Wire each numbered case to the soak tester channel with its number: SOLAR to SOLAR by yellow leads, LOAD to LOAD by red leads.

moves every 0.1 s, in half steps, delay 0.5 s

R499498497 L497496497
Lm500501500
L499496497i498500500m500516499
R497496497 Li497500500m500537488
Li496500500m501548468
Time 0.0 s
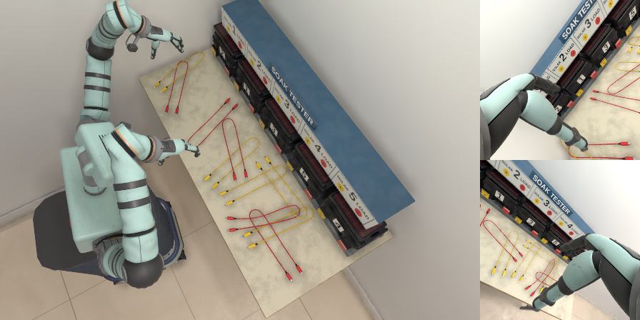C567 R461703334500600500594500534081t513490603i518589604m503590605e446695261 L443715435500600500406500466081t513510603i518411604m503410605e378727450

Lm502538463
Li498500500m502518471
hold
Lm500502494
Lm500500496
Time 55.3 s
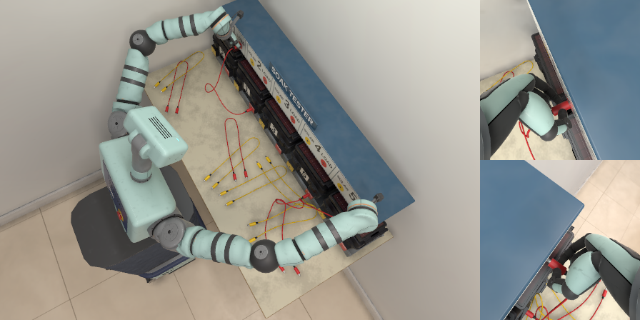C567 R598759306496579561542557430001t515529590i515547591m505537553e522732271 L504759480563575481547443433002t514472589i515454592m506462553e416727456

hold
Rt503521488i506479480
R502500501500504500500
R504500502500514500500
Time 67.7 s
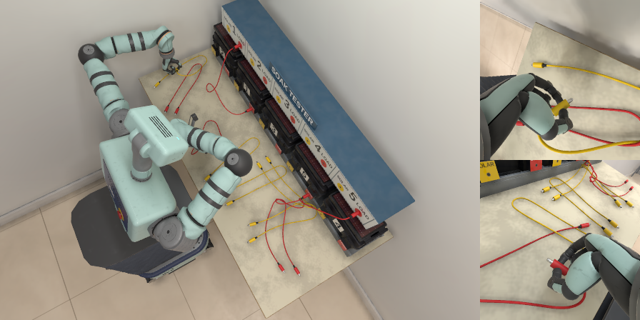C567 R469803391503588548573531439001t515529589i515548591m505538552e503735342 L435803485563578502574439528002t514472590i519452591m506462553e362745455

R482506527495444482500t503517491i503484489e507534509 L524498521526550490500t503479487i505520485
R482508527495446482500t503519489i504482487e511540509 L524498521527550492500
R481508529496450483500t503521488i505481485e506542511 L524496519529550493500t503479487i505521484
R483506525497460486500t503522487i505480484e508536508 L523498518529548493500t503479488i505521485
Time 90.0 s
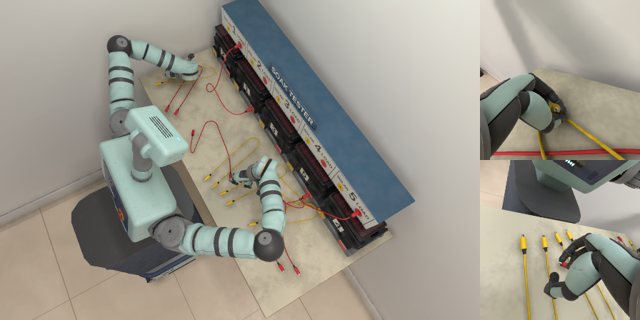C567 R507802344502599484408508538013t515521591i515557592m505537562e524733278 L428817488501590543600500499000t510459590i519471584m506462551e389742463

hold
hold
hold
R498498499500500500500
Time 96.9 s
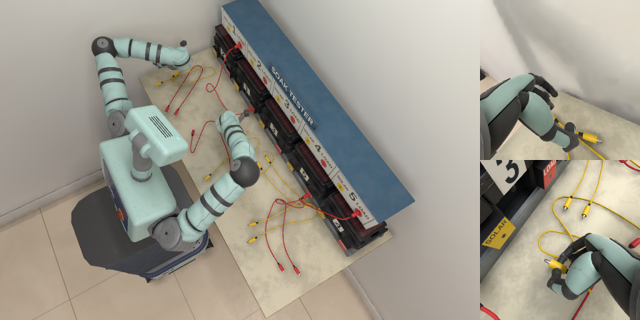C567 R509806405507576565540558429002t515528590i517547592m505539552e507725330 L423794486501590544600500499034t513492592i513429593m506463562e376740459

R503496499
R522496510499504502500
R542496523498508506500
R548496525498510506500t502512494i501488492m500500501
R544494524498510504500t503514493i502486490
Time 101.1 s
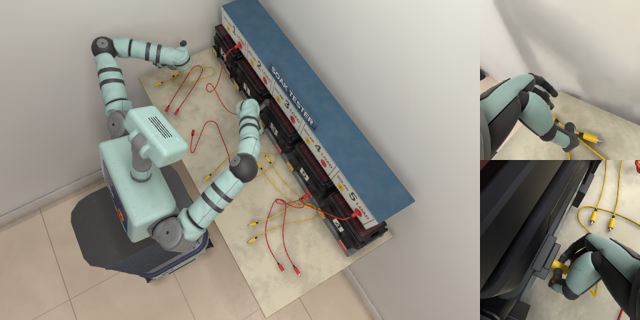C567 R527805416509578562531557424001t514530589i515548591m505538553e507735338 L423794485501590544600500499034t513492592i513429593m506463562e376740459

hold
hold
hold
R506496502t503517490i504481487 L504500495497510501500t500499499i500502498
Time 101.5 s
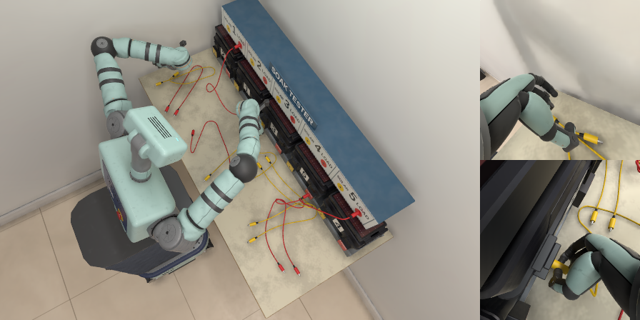C567 R527805416509578562532557424001t514530589i515548591m505538553e507735338 L422794486501590544600500499034t513492592i513429593m506463562e376740459

R500496500t501507497i501492496 L509506489496522500500t501492498i501508498
R498496499t500499500i500499500 L513514486494528499500t501488498i501512498
R498496499500500500500i500501500 L515518485493528501500t501489499i501511500
R497494497t500498500i500501500 L510520487496520500500t500496500i500505500
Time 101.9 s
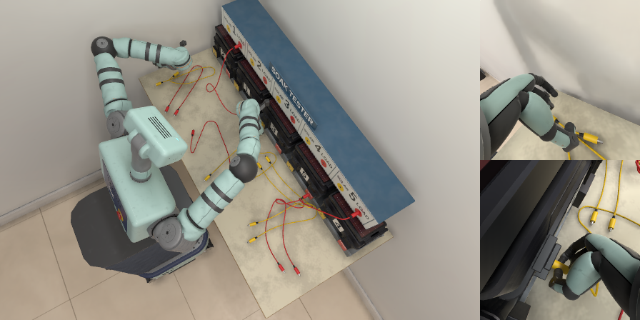C567 R527805416508578562532557424001t513530589i515548591m505538553e507735338 L423794486501590544600500499034t513492592i513429593m506463562e376740460

R496492494t500498500i500501499 L504518491498512499500i500503500
R494484484t500495500i500505499m500500501 L501508494500506500500t500501500
R487476475t500493501i499507499m500499504
R475470463t501495501m500498506 L497494497t500499500
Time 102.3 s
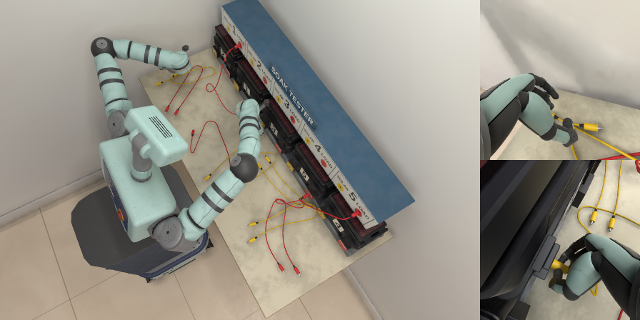C567 R527805416509578562532557424002t513529589i515550592m505538553e507734337 L425797484507592540598500482022t514485591i514437592m506463562e375741459

R460468452i499503500m500499506 Lt500495498i501506498m500501499
R440470441m500500505 Lt500498500i500501500m500501500
R420474433i500499500m500500504 Lt501496499i501503499
R408478432 Lt501500501i500497501
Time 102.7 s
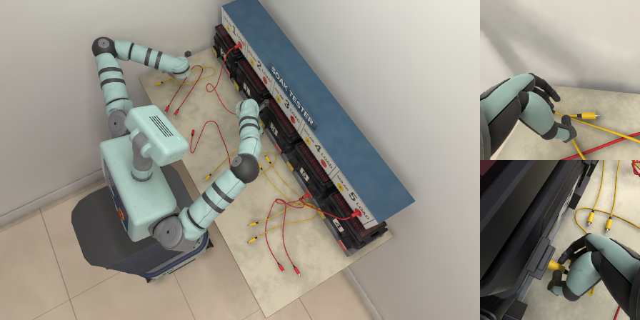C567 R526803414509578562531557424007t513525589i515553591m505538553e508733336 L427801482510592538597500474017t514482591i514442592m506463562e375741460

R405482433
R410486437e480464480
R418488443
R437488455
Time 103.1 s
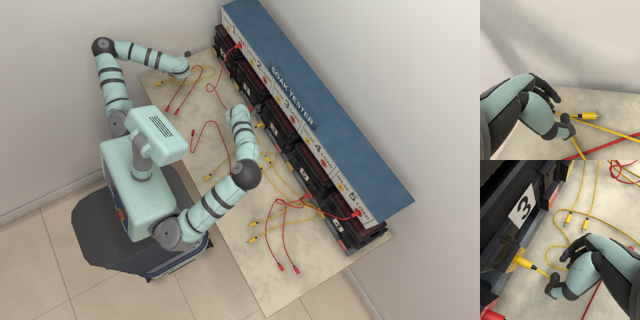C567 R516797403509577563532558425013t514522590i514558591m505537560e508723328 L427801482510592538597500475013t514479590i515445591m506464562e375741460

R455492468 L499496497
R477496483
hold
hold
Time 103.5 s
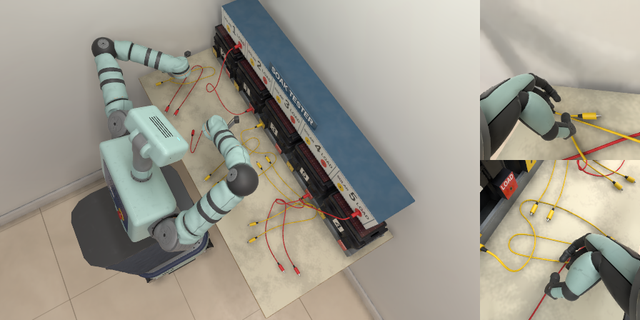C567 R496794389509577563532558425012t514522590i514557591m505536562e505713320 L427801482510592538597500475014t515479591i515442592m506464562e375741460

hold
hold
hold
L497494497
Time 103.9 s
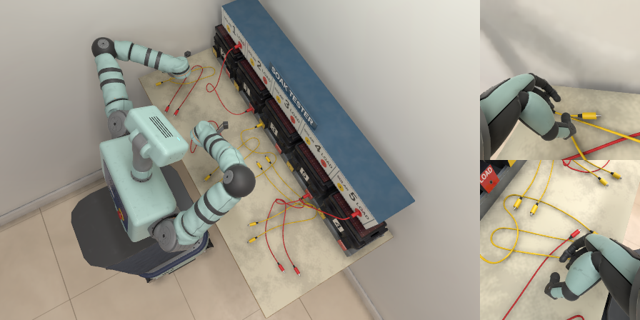C567 R488793384509577563532557424012t514522590i514557591m505536562e503710318 L427801482510592538597500475014t515479591i515442592m506464562e376741460

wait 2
L505528519
L510558542
R499498497 L509564539
L506554527e532510512
L503538512e522510510
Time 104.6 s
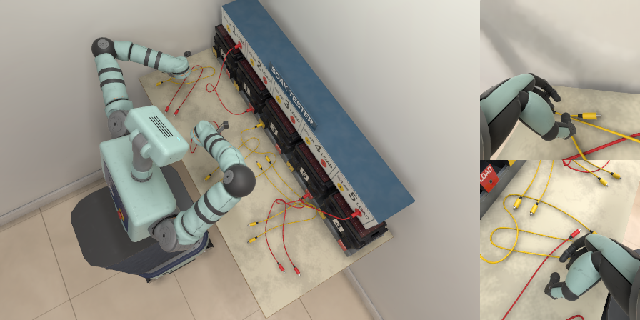C567 R488793384509578562532557424012t514522590i514557591m505536562e503710319 L427801482510592538597500475014t515479591i515442592m506464562e375741460

L500522504
L498510499
L498504499
L498502499500502500500t499500500
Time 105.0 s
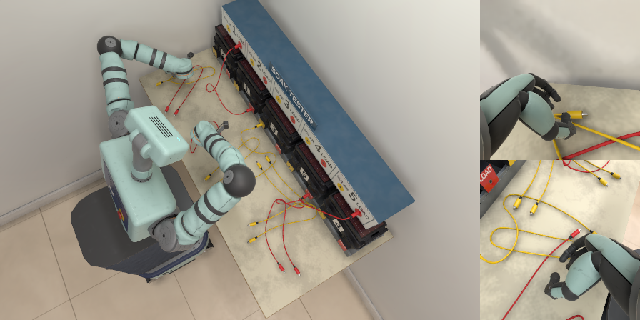C567 R488793384509578562531557424012t514522590i514557591m505536562e503710319 L429811489509592538597500475014t515479591i515442592m506464562e382740461

hold
hold
Lt498500500
Lt499496500i500504500
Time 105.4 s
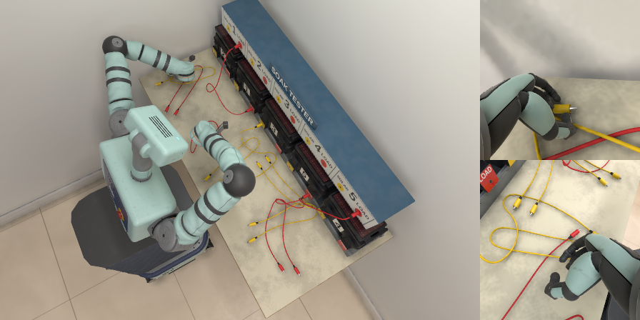C567 R488793384509578562532557424012t514522590i514557591m505536562e503710319 L429818491510592538597500475014t515479591i515442592m506464562e385742463

L498496499t499495501i500505500
L496494498i500505500
L496494498t499502500i500505500
Li500505500
Li501505500
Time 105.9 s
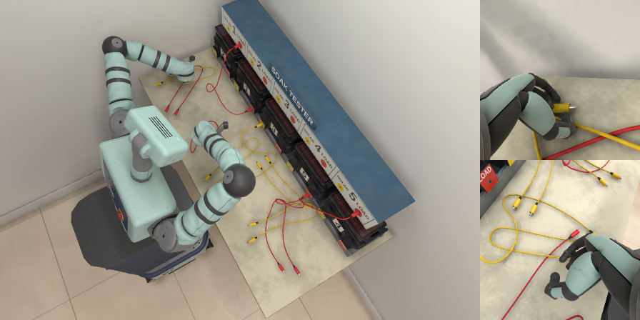C567 R488793384509578562531557424012t514522590i514557591m505536562e503710319 L429818491511592538596499474013t515479590i515442592m506464562e384742463

Li501505500
Li501505500
Li500505500
hold
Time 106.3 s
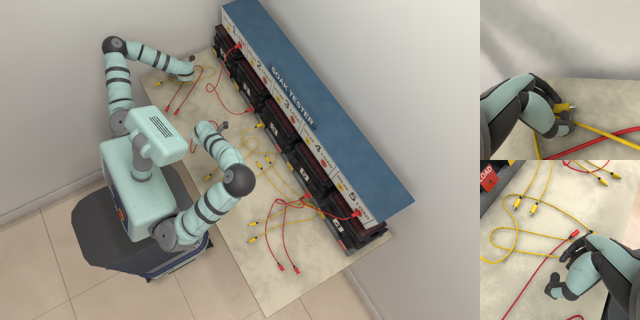C567 R488793384509578562531557424012t514522590i514557591m505536562e503710319 L429818491511592537597500474008t515476591i515447592m506464562e384742462

L499494497t501492498i501506496
L499488497t502482493i504514489m500500498
L501480498498500499500t503475487i505520482m500500497
L504464500492504499500t502476487i505520482
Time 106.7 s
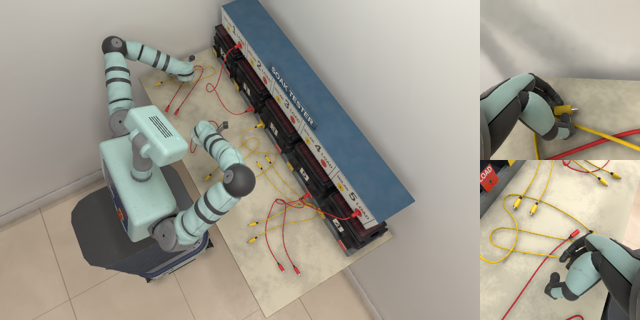C567 R488793384509578562532557424012t514522590i514557591m505536562e503710319 L429818491510592538596500474008t514479590i516453592m506464562e384742462

L508450501484510497500t503475485i506522481m500500497
L513450506473518493500i506522480m500500497
L520458509464526489500
L528464512463532484500t502477484i506523479m500500497
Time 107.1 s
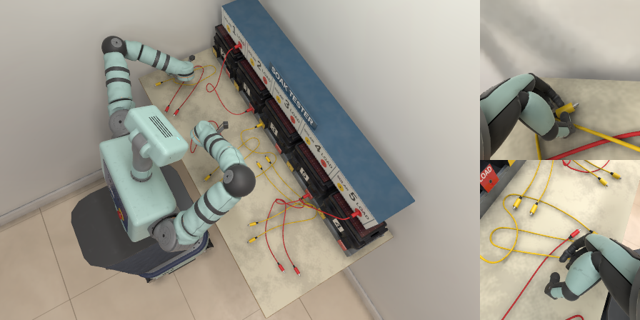C567 R488793384509578562532557424012t514522590i514557591m505536562e503710319 L429817491510592538596500474004t515477590i516456591m506464562e384742462

L531472514468532479500
L536480513472534475500
L539486515477534473500m500500498
L541492516483534469500
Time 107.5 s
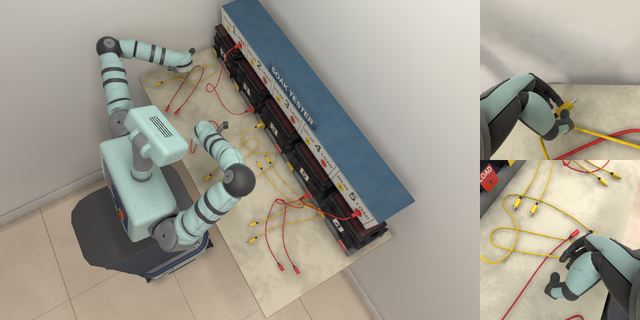C567 R488793384509578562532557424012t514522590i514557591m505536562e503710319 L431809492516596524594493467002t516474591i516455592m506464558e378741461

L541498516488534467500
L539504517493532466500i506523478m500499499
L537510516497526471500
L535514515499514482500
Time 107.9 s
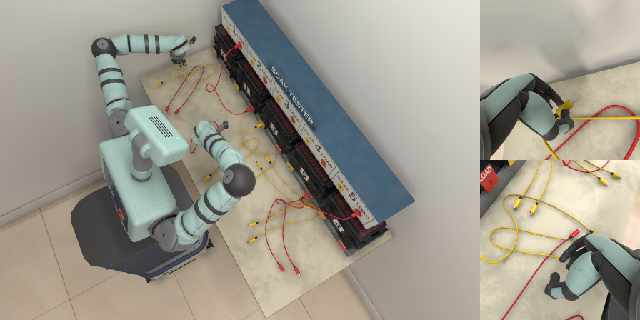C567 R488793384509578562532557424012t514522590i514557591m505536562e503710319 L440803494534593490578466448002t516474591i516455593m506464555e375742460

L529512513501506492500
L517506505
hold
hold
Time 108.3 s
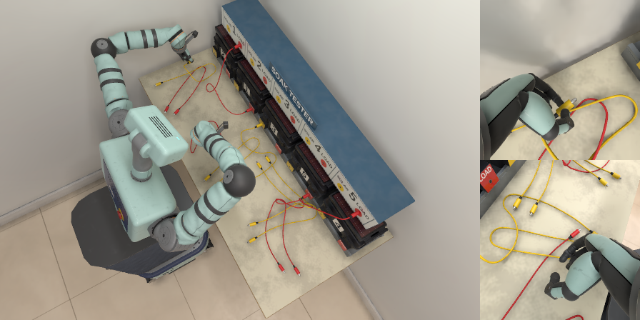C567 R488793384509578562532557424012t514522590i514557591m505536562e503710318 L450803498550581471552445435002t516473591i516455593m506463553e375742460

hold
hold
hold
hold
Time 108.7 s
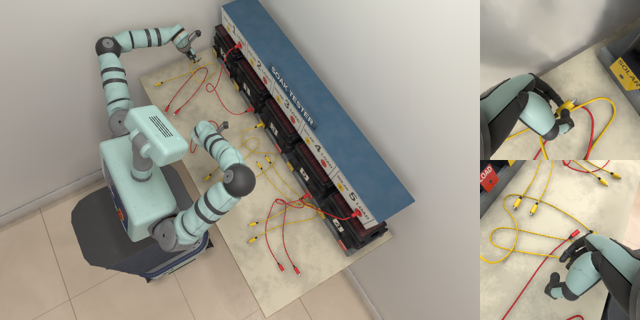C567 R488793384509578562531557424012t514522590i514557591m505536562e503710318 L456806501553579469546442432002t516473591i516455593m506463553e379742461

L521494511502508494500
L544492525506516492500e551490509
L549492528506518492500
L546490524506518492500
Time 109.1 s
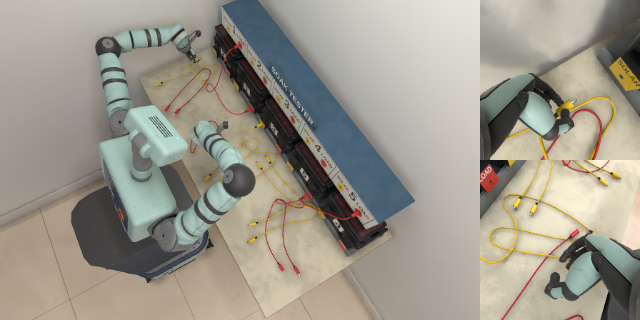C567 R488793384509578562532557424012t514522590i514557591m505536562e503710319 L455806501554579469546442432002t516473591i516455593m506463553e378742461

L535492520504512495500
L527494514
L515494506
hold
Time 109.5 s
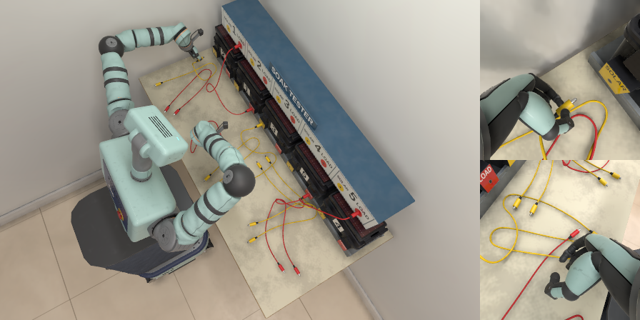C567 R488793384509578562532557424012t514522590i514557591m505536562e503710318 L460806504554577467540442429002t516473591i516455593m506463553e383741462

hold
hold
L502498496
L504498495
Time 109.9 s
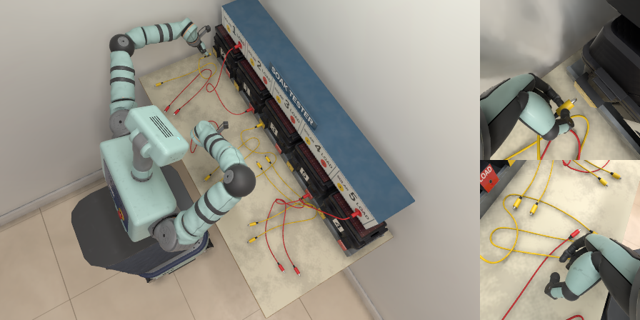C567 R488793384509578562532557424012t514522590i514557591m505536562e503710318 L469805509554576464531443424002t516473591i516455593m506463553e392740463

L507498499
L506496501
L506496501
L504496500t501478485i506523477
